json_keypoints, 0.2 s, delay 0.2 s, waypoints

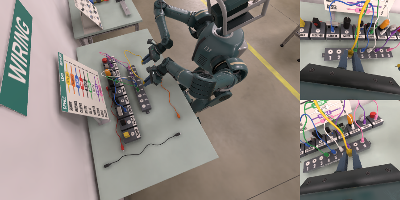R 473 -94 966, 77 2 -64, 2 -100 0, 15. L 487 100 975, 68 -2 -73, -3 -100 0, 15. Base. Camera 496 636 1740, -3 -47 -88, -99 14 -5
{"right": {"points": [380.8, -96.3, 1042.8, 472.8, -76.8, 966.2, 473.4, -111.7, 966.0]}, "left": {"points": [405.9, 102.4, 1062.7, 486.8, 82.4, 974.6, 487.7, 117.3, 974.5]}, "base": [0.0, 0.0, 0.000]}

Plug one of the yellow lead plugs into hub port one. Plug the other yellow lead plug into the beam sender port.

{"right": {"points": [381.4, -96.4, 1036.9, 473.6, -84.6, 960.4, 473.9, -104.6, 960.3]}, "left": {"points": [401.7, 98.6, 1058.0, 489.2, 87.3, 976.0, 489.4, 107.4, 975.9]}, "base": [0.5, -0.4, 0.000]}
